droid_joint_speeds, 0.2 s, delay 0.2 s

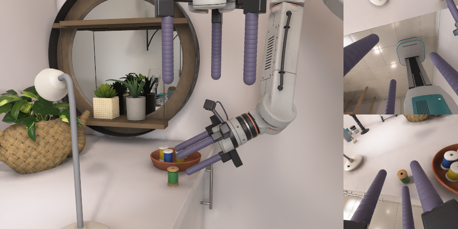R joints 139 16 10 136 -30 65 -65, 604 -151 68, 85 28 -44, 47 -77 42, 58. L joints 139 33 66 105 97 104 -151, 508 82 281, 0 0 -100, 0 -100 0, 116. Torso joints 747. Camera 443 550 307, 26 -95 -18, -97 -26 -1

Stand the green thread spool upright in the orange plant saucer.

[0.29, -0.17, 0.05, -0.26, 0.64, -1.35, 0.44, 0.50, 0.00, -0.01, 0.00, 0.00, 0.00, 0.00, 0.00, 0.00, 0.001]
